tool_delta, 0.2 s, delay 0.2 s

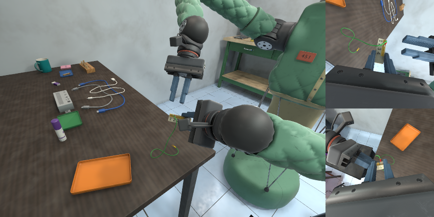R 47 230 406, -23 79 -57, -92 1 39, 20. L 72 293 380, -40 51 76, 24 -75 62, 24. Camera 454, 1 55 84, 100 -1 0

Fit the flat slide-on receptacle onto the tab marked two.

R518500445500500500500 L500500500500500500476
